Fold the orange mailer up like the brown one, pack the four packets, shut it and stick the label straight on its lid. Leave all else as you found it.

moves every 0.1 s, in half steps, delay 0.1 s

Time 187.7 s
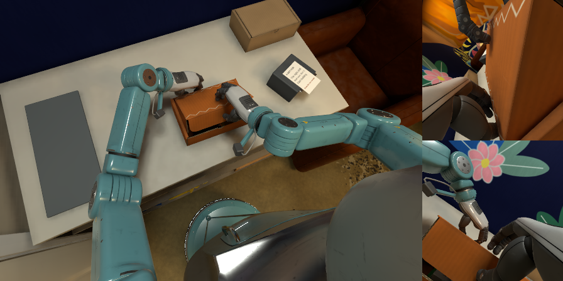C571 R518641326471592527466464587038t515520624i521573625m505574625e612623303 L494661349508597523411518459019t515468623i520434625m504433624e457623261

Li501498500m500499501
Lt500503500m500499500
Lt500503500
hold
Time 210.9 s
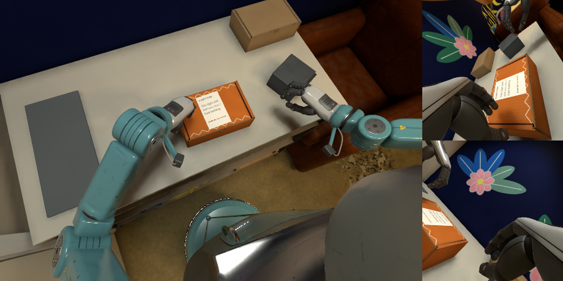C571 R567640332462582543446443561016t515531624i522562625m504562625e665588283 L487641313499599513452511413036t515479624i521427625m504428625e442629235

L388494464513432499500e486504407
L397494467513438499500e496504419
L435496480508460500500
L476500493
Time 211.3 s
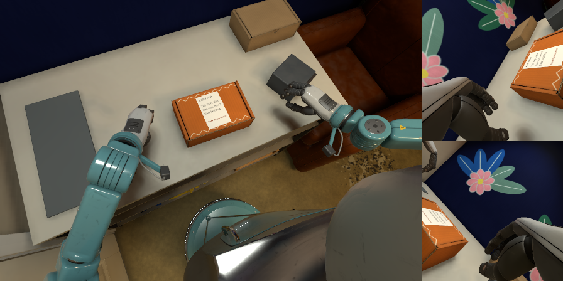C571 R567640332462582543446443561016t515531624i522562625m504562625e665588283 L465639305493597521496521402036t515479624i521427625m504428625e439630215

hold
hold
hold
hold
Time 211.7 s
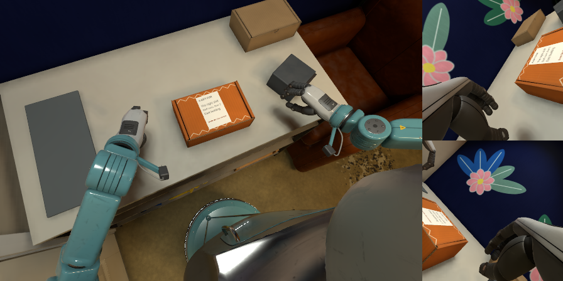C571 R567640332462582543446443561016t515531624i522562625m504562625e665588283 L463639305491597521499521402036t515479624i521427625m504428625e439631213

hold
L501502501
hold
hold
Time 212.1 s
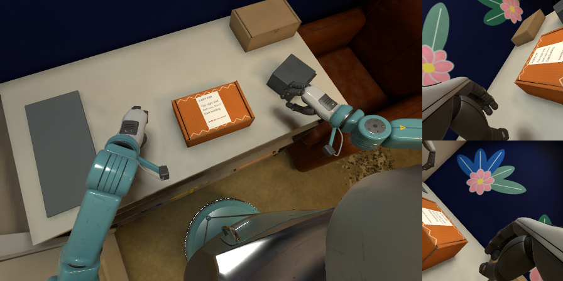C571 R567640332462582543446443561016t515531624i522562625m504562625e665588283 L464640305491597521498521402036t515479624i521427625m504428625e439631213

hold
hold
hold
hold
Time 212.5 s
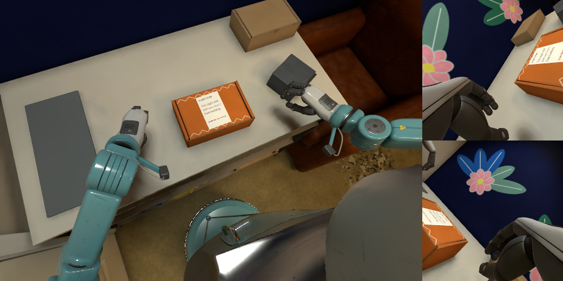C571 R567640332462582543446443561016t515531624i522562625m504562625e665588283 L464640305491597521498521402036t515479624i521427625m504428625e439631213

done
